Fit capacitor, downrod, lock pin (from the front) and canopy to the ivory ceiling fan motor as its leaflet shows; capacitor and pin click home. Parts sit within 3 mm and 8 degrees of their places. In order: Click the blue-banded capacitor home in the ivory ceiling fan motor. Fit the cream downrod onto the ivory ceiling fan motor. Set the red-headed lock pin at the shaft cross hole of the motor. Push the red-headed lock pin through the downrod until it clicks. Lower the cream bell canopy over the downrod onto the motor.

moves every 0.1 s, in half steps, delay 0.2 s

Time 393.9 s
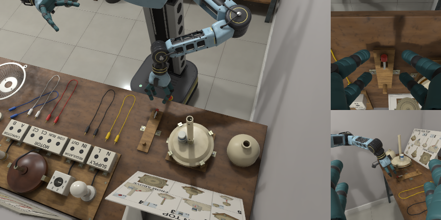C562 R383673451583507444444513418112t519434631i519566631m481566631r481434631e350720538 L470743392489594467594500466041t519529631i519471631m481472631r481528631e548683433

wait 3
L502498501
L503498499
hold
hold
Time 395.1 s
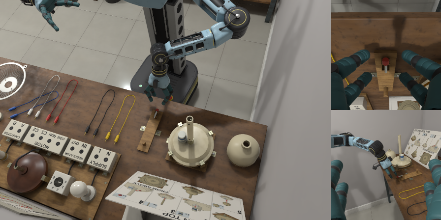C562 R383673452583507444444513418112t519434631i519566631m481566631r481434631e350720538 L469745391489594467594500466041t519529631i519471631m481472631r481528631e548684433

L494546487
L495538489
L497522493
L499510497
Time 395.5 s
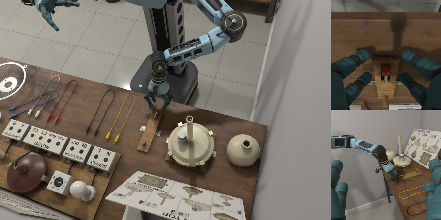C562 R383673451583507444444513418112t519434631i519566631m481566631r481434631e350720538 L468753388489594468594500467041t519529631i519471631m481472631r481528631e545687432

hold
hold
hold
Lt500496500i500505500m500504500r500496500
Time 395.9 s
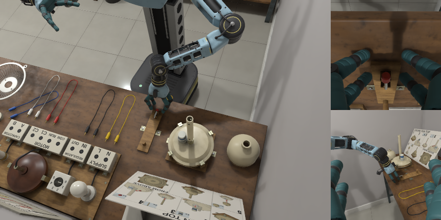C562 R383673452583507444444513418112t519434631i519566631m481566631r481434631e350720538 L468756387489594468594500467041t519529631i519471631m481472631r481528631e544689431

hold
Lt500496500i500505500m500504500r500496500
Lt500496500i500505500m500504500r500496500
Lt500496500i500505500m500504500r500496500
Lt500496500i500505500m500504500r500496500
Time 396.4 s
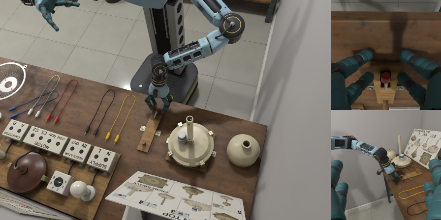C562 R383673452583507444444513418112t519434631i519566631m481566631r481434631e350720538 L468756387489594467594500467034t519525631i519475631m481475631r481525631e544689431

Lt500496500i500505500m500504500r500496500
Lt500496500i500505500m500504500r500496500
Li500505500m500504500r500496500
Lt500496500i500505500m500504500r500496500
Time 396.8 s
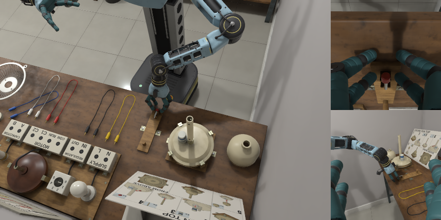C562 R383673452583507444444513418112t519434631i519566631m481566631r481434631e350720538 L468756387489594467594500467023t519520631i519481631m481479631r481520631e544689431

Li500505500m500504500r500496500
Lt500496500i500505500m500504500r500496500
Lt500496500i500505500m500499500r500496500
Li500505500r500496500
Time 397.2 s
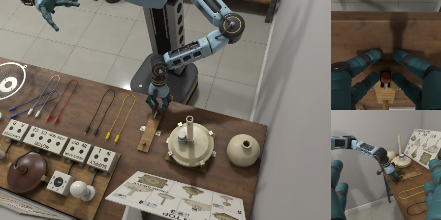C562 R383673452583507444444513418112t519434631i519566631m481566631r481434631e350720538 L468756387489594467594500467013t519516631i519486631m481484631r481516631e544689431

Lt500496500i500505500r500496500
Lt500496500i500505500r500501500
Li500504500r500501500
Lt500496500
